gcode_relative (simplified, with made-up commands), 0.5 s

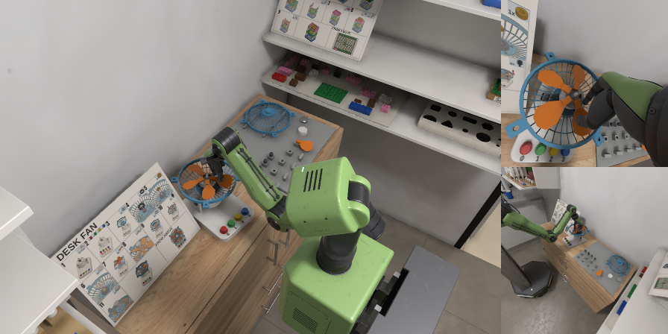R 576 -249 981, -20 5 -98, 91 -37 -21, 15, tips 15 26 124, 14 69 126, 6 44 74, -10 41 65. Base. Camera -56 418 2041, 40 -54 -74, -80 -60 1

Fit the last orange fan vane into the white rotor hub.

G91 G1 X-12.3 Y12.0 Z0.3 A-0.4 B-0.8 C3.9 S13.6
M100 (index) 0.0 1.0 -0.6
